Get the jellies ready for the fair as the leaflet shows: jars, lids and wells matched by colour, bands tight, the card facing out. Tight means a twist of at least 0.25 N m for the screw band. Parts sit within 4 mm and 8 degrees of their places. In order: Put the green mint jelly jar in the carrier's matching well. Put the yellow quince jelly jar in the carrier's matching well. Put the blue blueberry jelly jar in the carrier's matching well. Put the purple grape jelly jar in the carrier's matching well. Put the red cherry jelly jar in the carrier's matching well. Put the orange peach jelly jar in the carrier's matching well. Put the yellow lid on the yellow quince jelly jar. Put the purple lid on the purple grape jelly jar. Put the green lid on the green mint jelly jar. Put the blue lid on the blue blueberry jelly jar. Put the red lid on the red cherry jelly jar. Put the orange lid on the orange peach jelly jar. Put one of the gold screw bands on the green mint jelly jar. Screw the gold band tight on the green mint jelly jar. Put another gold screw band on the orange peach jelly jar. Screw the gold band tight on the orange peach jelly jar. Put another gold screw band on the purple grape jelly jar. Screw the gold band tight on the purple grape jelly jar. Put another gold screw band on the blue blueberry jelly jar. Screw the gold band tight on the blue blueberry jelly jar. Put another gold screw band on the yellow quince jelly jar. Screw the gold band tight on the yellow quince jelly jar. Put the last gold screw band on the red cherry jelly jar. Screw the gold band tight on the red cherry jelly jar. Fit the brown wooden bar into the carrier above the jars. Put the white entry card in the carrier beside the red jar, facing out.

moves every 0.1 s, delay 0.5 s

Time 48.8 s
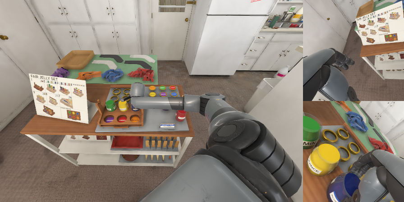C547 R470646386503600503463498593061t516508624i527585625m506585625r486542557e561588327 L362562242500600501558501419096t517513622i529394623m506393625r482393621e395580163 E465546

hold
R500497500
R500488500
R500476500
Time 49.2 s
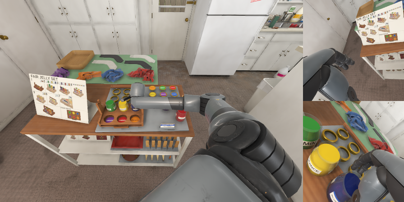C547 R470646386503600503463498593078t516499624i528593625m506594625r487541564e561588327 L362562242500600501558501419096t517513622i529394623m506393625r482393621e395580163 E465546

R500464500
R503456501499500500500
R509453501
R519459502499500501500e519477502
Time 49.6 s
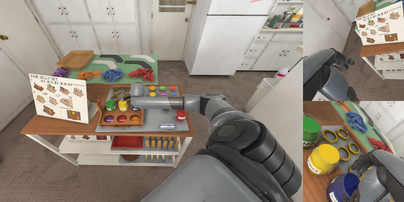C547 R470645386504600503463498593078t517500624i528593625m506594625r487540566e561588327 L362562242500600501558501419096t517513622i529394623m506393625r482393621e395580163 E465546

R535476505e531477495
R547491506e537478489
R552498506499501501500
R552500506
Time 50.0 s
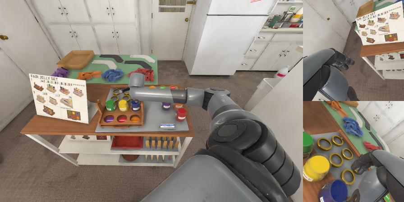C547 R471629386503600503463498593078t517500624i528593625m506594625r487540566e563583329 L362562242500600501558501419096t517513622i529394623m506393625r482393621e395580163 E465546

R551501506499500500500
R550503506499500500500
R550507506
R548513506499500501500
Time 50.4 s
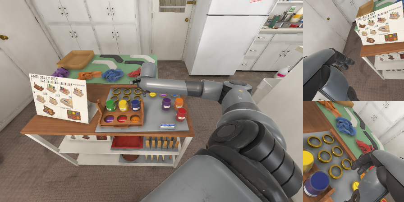C547 R486620388502600502463499593078t517500624i528593625m506594625r487540566e576574327 L362562242500600501558501419096t517513622i529394623m506393625r482393621e395580163 E465546

R542522505
R533528504499500500500e508490492
R520528503
R508521501
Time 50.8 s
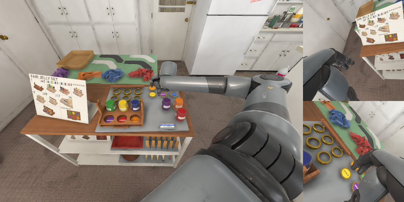C547 R509621391501600501464499593078t517500624i528593625m506594625r487540566e591562318 L362562242500600501558501419096t517513622i529394623m506393625r482393621e395580163 E465546

R502512499
R500503500
hold
hold
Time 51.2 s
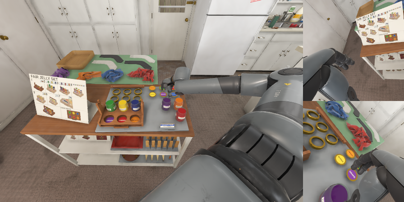C547 R525631393500600500463500593078t517500624i528593625m506594625r487540566e597553312 L361562242500600501558501419096t517513622i529394623m506393625r482393621e395580163 E465546

R500506500
R500514500
R501522500
R500527500
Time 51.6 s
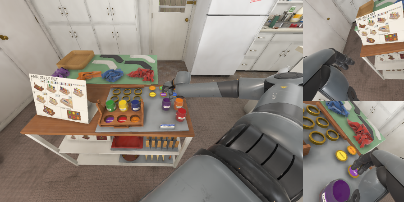C547 R526635393500600500463500593078t517500624i528593625m506594625r487540566e597556312 L362562242500600501558501419096t517513622i529394623m506393625r482393621e395580163 E465546

R500524500500501501500
R500517500
R500509499500500500500
hold
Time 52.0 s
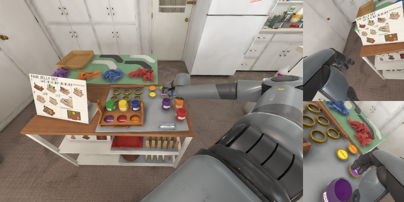C547 R526639393501600500463500593078t517500624i528593625m506594625r487540566e597559312 L362562242500600501558501419096t517513622i529394623m506393625r482393621e395580163 E465546

hold
Rt500503500i500497500m500498500
Rt500505500i500495500m500496500
Rt500505500i500495500m500496500
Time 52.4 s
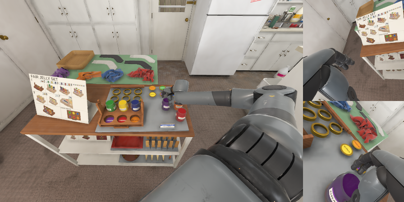C547 R526648393500600500464500593078t517500624i528593625m506594625r487540566e596567312 L362562242500600501558501419096t517513622i529394623m506393625r482393621e395580163 E465546

Rt500505500i500495500m500495500
Rt500505500i500495500m500495500
Rt500505500i500495500m500495500
Rt500505500i500495500m500495500
Rt500505500i500495500m500495500
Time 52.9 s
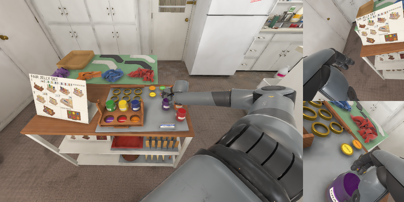C547 R526648393500600500464500593071t517503624i527589625m506591625r487540566e596568312 L362562242500600501558501419096t517513622i529394623m506393625r482393621e395580163 E465546

Ri500495500m500495500
Rt499499500i500501500m500494500
Rt500505500i500498500m500498499
Rt500514499i500494499m500495498r500500498
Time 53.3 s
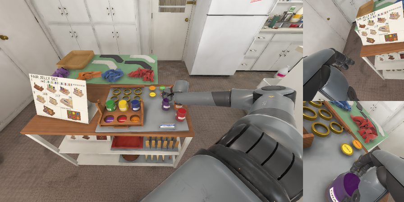C547 R526648393500600500464500593059t517509624i527583625m506585625r487540566e596568312 L362562242500600501558501419096t517513622i529394623m506393625r482393621e395580163 E465546

Rt501522497i499490499m500492497r500500497
Rt501522497i499490499m500490498
Rt501522497i499488499m500489498r500500497
R500498501r500500497
R500495501
R500487500t502522497m500489498r500500497
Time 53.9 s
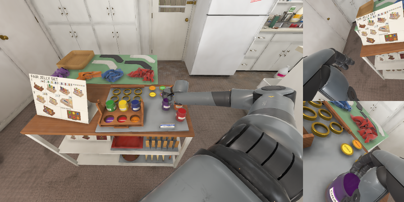C547 R526648393500600500464500593054t517511624i527581625m506581625r487540566e596568312 L362562242500600501558501419096t517513622i529394623m506393625r482393621e395580163 E465546

R499476499
R497462499
R493451498r500501498
R488446497
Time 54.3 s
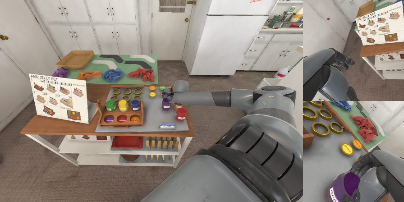C547 R526648393500600500464500593053t517512624i527580625m506581624r487540562e596568312 L362562242500600501558501419096t517513622i529394623m506393625r482393621e395580163 E465546

R483448495
R476453493r500501499
R470457491
R464463489
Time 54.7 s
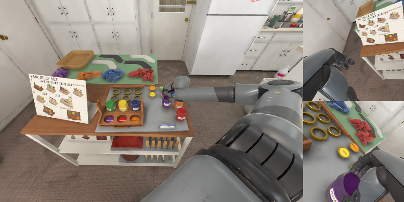C547 R526639393500600500464500593052t517512624i527580625m506581625r487540559e597560312 L362562242500600501558501419096t517513622i529394623m506393625r482393621e395580162 E465546

R459470488
R455477487
R452483485
R451489484
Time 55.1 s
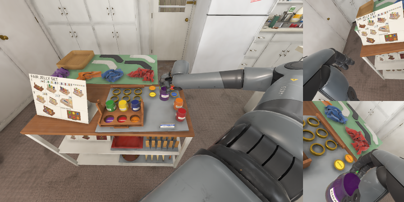C547 R518618391500600500464500593052t517512624i527580625m506581625r487541557e597548313 L362562242500600501558501419096t517513622i529394623m506393625r482393621e395580163 E465546

R450492484
R450496484e462521521
R449498484500499501500e459518519
R450499484e457517516
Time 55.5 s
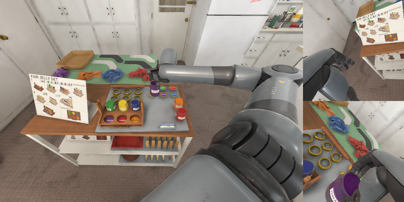C547 R501605385500600500464500593052t517512624i527580625m506581625r487542557e591555319 L362562242500600501558501419096t517513622i529394623m506393625r482393621e395580163 E465546

R450500484e455514514
R450502484e454511511
R450505483e453509508
R451509483
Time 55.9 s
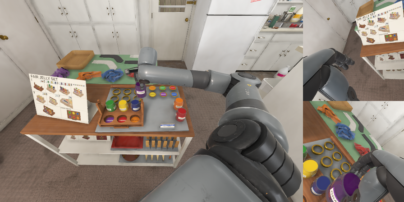C547 R480602378500600500464501593052t517512624i527580625m506581625r487542557e575567329 L362562242500600501558501419096t517513622i529394623m506393625r482393621e395580163 E465546

R454514484
R457521486
R461528487501499500500
R470536489
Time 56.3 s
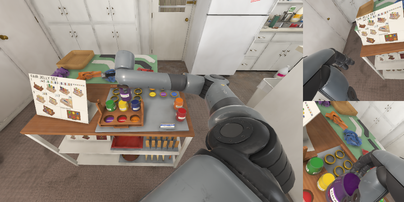C547 R458602372500600499464501593052t517512624i527580625m506581625r487542557e556573334 L362562242500600501558501419096t517513622i529394623m506393625r482393621e395580163 E465546

R479540492t503523497r500501500e482513492
R489535496e491510494
R497526499
R501513500
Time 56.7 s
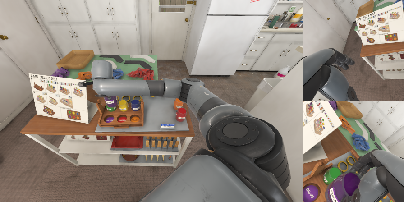C547 R437609365500600499464501593052t517512624i527580625m506581625r487542557e537577335 L362562242500600501558501419096t517513622i529394623m506393625r482393621e395580163 E465546

R501503499
hold
hold
R500508501
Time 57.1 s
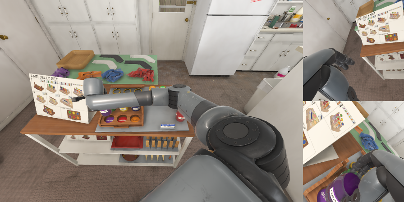C547 R427625361501600500463500593052t517512624i527580625m506581625r486543557e527583331 L362562242500600501558501419096t517513622i529394623m506393625r482393621e395580163 E465546

R500518501500501500500
R500524500500501499500
R499523500
R500520500
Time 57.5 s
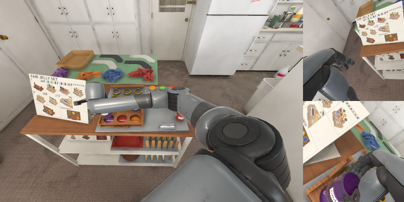C547 R427629361500600500463500593052t518512624i527580625m506581625r486543557e527584331 L362562242500600501558501419096t517513622i529394623m506393625r482393621e395580163 E465546

R501517499
R501515499
R501513500
R500506500
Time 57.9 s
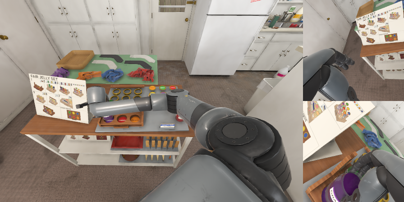C547 R426636362501600500464501593052t518512624i527580625m506581625r486543557e526587329 L362562242500600501558501419096t517513622i529394623m506393625r482393621e395580163 E465546

R500501499
hold
hold
R500499500
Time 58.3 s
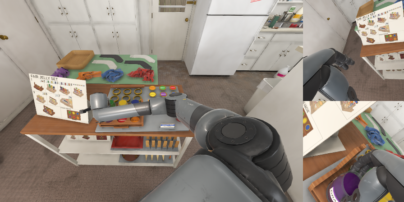C547 R426645362501600500464501593052t518512624i527580625m506581625r486543557e526590327 L362562242500600501558501419096t517513622i529394623m506393625r482393621e395580163 E465546

hold
hold
hold
hold
hold
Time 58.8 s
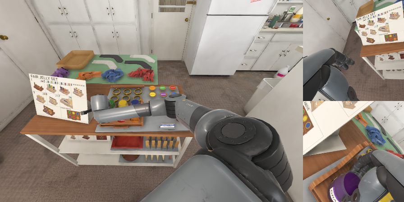C547 R426646362501600500464500593052t517512624i527580625m506581625r486543557e525591327 L362562242500600501558501419096t517513622i529394623m506393625r482393621e395580163 E465546

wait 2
R500500500t501516498i499492499m500493499
R500501499t500505500i500498500m500498500
R500501499t500499500i500501500m500501500
Rt500499500i500501500m500501500
Rt500498500i500502500m500502500
Rt500498500i500502500m500502500
R500501500t500494500i501506500m500506500r500499502
Rt500490500i501510500m500510500r500499505
Rt500492500r500499505
Rr500499505
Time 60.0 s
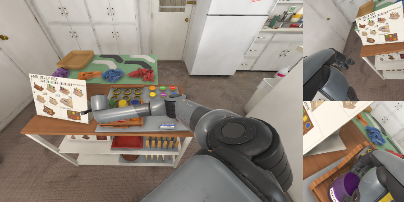C547 R426646362501600500464500593056t517510624i527582625m506583625r486543557e525591327 L362562242500600501558501419096t517513622i529394623m506393625r482393621e395580163 E465546

Rr500499505
Rr500499504
R501496501m500502499
R502487501
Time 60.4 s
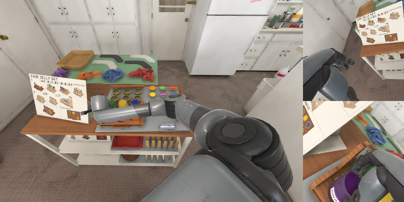C547 R426647362501600500464500593072t517502624i528591625m506591625r487542560e525591327 L362562242500600501558501419096t517513622i529394623m506393625r482393621e395580163 E465546

R506478501500499500500
R516468501500493500500
R527464501500486500500
R538468502499481500500m500499501e551480513
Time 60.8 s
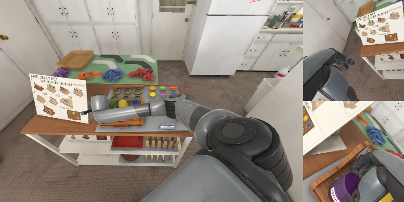C547 R426647362501600500464500593077t517500624i528593625m506593625r487541566e525591327 L362562242500600501558501419096t517513622i529394623m506393625r482393621e395580163 E465546

R546475503499479500500
R551482503499478500500m500499500
R552488502499478500500
R552493502499478500500
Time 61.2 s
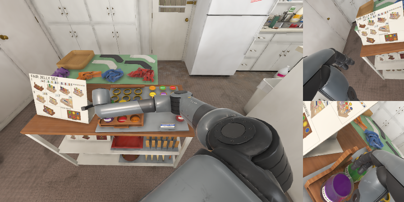C547 R431636362501600501457500590078t517500624i528593625m506594624r487540566e531588329 L362562242500600501558501419096t517513622i529394623m506393625r482393621e395580163 E465546

R553496503499478500500
R554498503499478500500
R554499503499478499500e540454483
R554500503499479499500
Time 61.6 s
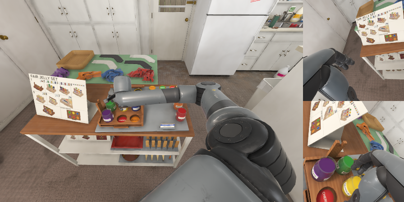C547 R451625363501600501431500572077t517500624i528593625m506593625r487540566e555579333 L362562242500600501558501419096t517513622i529394623m506393625r482393621e395580163 E465546

R555500503499479500500
R555500503499478500500
R554500503499478500500
R554500503499479500500
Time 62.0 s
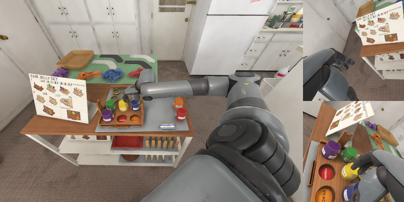C547 R474624364501600501411500546077t517500624i528593625m506593624r487540566e578565327 L362562242500600501558501419096t517513622i529394623m506393625r482393621e395580163 E465546

R554501503499479500500
R554501503499478500500
R553503503499478500500
R553505503499478500500
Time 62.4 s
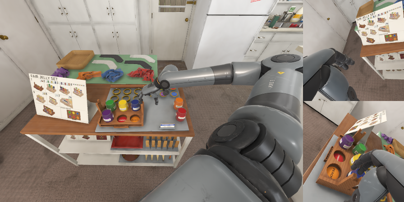C547 R498624366501600501401501515077t517500624i528593625m506593624r487540566e590546319 L362562242500600501558501419096t517513622i529394623m506393625r482393621e395580163 E465546

R554508503498478500500
R551513503498479500500
R546518502499481499500
R531521501500485499500
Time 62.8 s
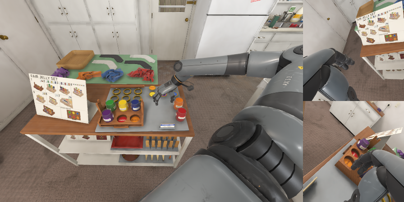C547 R520624367500600502401501483077t517500624i528593625m506593624r487540566e594538313 L362562242500600501558501419096t517513622i529394623m506393625r482393621e395580163 E465546

R517520500500489499500
R507512500499494499500
hold
hold
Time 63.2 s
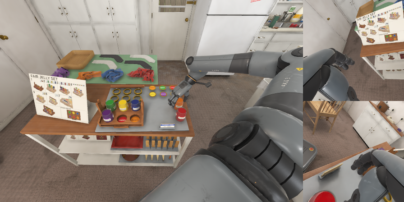C547 R542628368499600501412500452077t517500624i528593625m506593624r487540566e595539313 L362562242500600501558501419096t517513622i529394623m506393625r482393621e395580163 E465546

hold
R500506500
R500514501
R500522501
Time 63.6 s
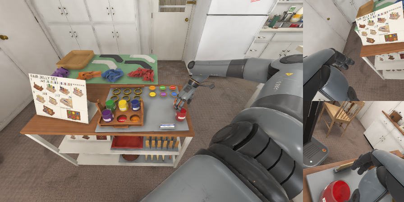C547 R549635368500600500419500441077t517500624i528593625m506593624r487540566e594545315 L362562242500600501558501419096t517513622i529394623m506393625r482393621e395580163 E465546

R500526501501500500500
R501524500
R501517499
R500508499
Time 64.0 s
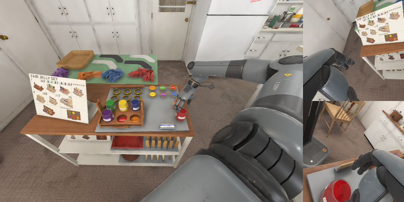C547 R549637369500600500419500441077t517500624i528593625m506593624r487540566e594546315 L362562242500600501558501419096t517513622i529394623m506393625r482393621e395580163 E465546

hold
hold
hold
Rt500502500i500497500m500497500
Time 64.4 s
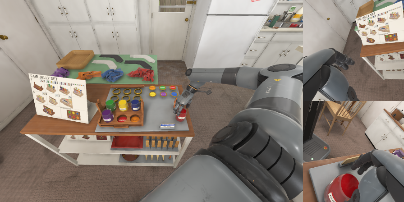C547 R549647369500600501419501441077t517500624i528593625m506593624r487540566e593552317 L362562242500600501558501419096t517513622i529394623m506393625r482393621e395580163 E465546

Rt500504500i500495500m500495500
Rt500504500m500495500
R500500500t500504500i500495500m500495500
Rt500504500i500495500m500495500
Rt500504500i500495500m500495500
Rt500504500i500495500m500495500
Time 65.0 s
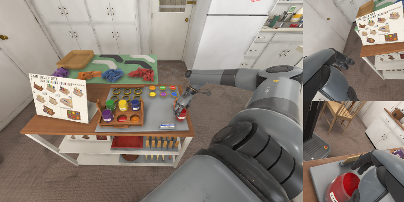C547 R549648369500600501419501441076t517500624i528592625m506593624r487540566e593554317 L362562242500600501558501419096t517513622i529394623m506393625r482393621e395580163 E465546

Rt500504500i500495500m500495500
Rt500504500i500495500m500495500
Rt500504500i500501500m500495500
Ri500498500m500499500
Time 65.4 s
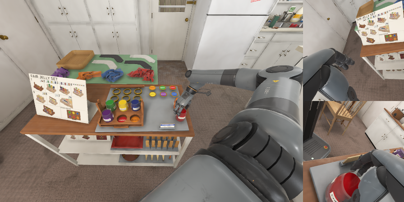C547 R549648369500600501419501441065t517505624i527586625m506586624r487540566e593554317 L362562242500600501558501419096t517513622i529394623m506393625r482393621e395580163 E465546

Rt500512499i500494499m500496499r500500498
Rt501520498i499490499m500491498r500500497
Rt501521498i499490499m500490498
Rt501522497i499488499m500488497r500500497
R500498500r500500497
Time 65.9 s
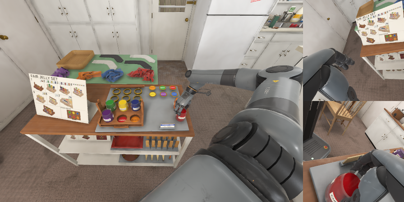C547 R549648369500600501419501441055t517509624i527581625m506580625r487540566e593554317 L362562242500600501558501419096t517513622i529394623m506393625r482393621e395580163 E465546

R500495500
R499486500t502522497r500500497
R498474500500501500500e501481499
R496459500500506500500
R492449500500512500500r500501498
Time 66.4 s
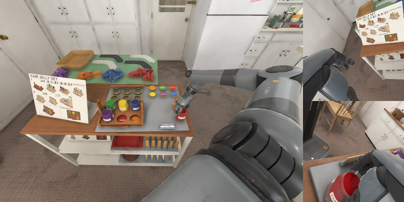C547 R549648369500600501419501441052t517511624i527580625m506580624r487541562e593554317 L362562242500600501558501419096t517513622i529394623m506393625r482393621e395580163 E465546

R487446499500516500500
R480447499500518500500
R472452498500519501500t503522497r500501499
R465458498500518501500
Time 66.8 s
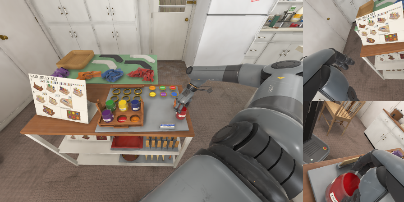C547 R549641368500600501418500442052t516511624i527580625m506580624r487541559e593550316 L361562242500600501558501419096t517513622i529394623m506393625r482393621e394580162 E465546

R458465498500518500500
R453472498500518500500
R449479497500518501500
R446485497500518501500
